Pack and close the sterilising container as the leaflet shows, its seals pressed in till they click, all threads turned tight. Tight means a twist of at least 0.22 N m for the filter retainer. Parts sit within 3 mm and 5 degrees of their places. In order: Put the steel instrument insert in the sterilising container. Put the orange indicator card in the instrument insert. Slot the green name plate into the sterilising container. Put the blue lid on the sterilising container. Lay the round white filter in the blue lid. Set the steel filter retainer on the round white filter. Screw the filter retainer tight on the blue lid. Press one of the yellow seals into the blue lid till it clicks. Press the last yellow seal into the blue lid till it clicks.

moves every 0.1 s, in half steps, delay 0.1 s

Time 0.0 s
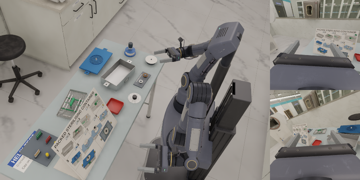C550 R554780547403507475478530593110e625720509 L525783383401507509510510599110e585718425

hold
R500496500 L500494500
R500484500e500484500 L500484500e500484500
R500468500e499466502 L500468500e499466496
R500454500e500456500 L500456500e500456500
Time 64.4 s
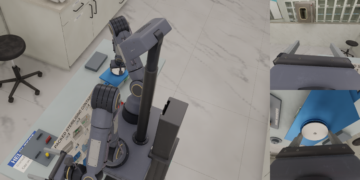C550 R494841576492593536402500480090e496713528 L422755360404507526527510596110e489690392

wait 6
R503500499500500500512
hold
hold
hold
hold
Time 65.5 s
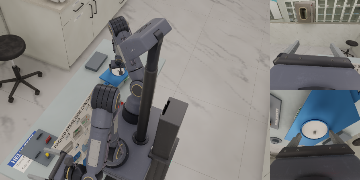C550 R495842576492593536402500479102e495714528 L422755360404507526527510596110e489690392

R500498500
hold
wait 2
R503482492
R506468483498498499460
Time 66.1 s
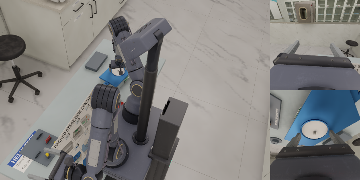C550 R494842576492593536402500480102e495714528 L422755360404507526527510596110e489690392

R513468468491490497460
R520472460483482494460
R522472459481480494460e638476511
R534476444475472492500e611484498
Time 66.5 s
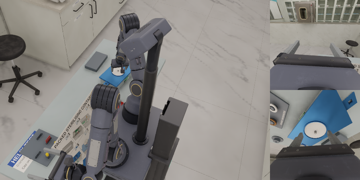C550 R497836570492595529404500473079e513706529 L421756360404507526527510596110e489690392

R545490416467462487500
R559504400462456481500
R564518399463454479500
R566528400462454474500
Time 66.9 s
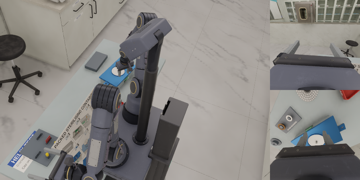C550 R506833555497600507414501449054e532704528 L422755360404507526527510596110e489690392

R566536404465454471500
R562546418470456469500
R555554430475460468500
R540550450480466472500
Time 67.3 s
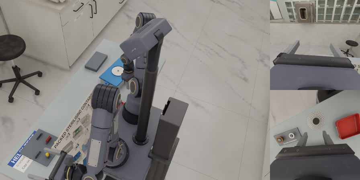C550 R520841535519597484436500423054e528709534 L422755360404507526527510596110e489690392

R521540475487476481500
R510524491495488490500e472534526
R505510498
R503502499500500500500
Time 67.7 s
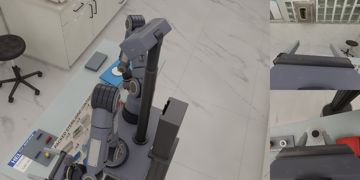C550 R525850528537591480451500413054e517719544 L421755360404507526527510596110e489690392

hold
hold
R498502499
R496516501
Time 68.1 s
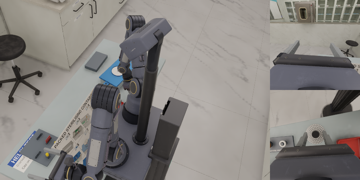C550 R526850528537591480451500413054e517720544 L422755360404507526527510596110e489690392

R493530502
R496536501
R498534499
R500520500
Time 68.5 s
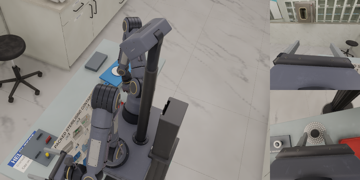C550 R525856528537591479451500413054e513725548 L422755360404507526527510596110e489690392

hold
hold
R501498498500500500460
R501498498500500500460
R501498498500500500460
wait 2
